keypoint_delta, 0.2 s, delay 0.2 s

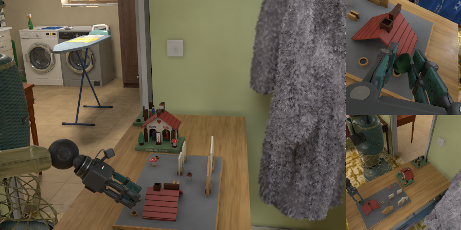R -134 588 975, 80 60 2, 2 1 -100, 30. Camera 1469, -1 33 94, 100 2 0

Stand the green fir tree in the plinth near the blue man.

R502434517497508484494505495
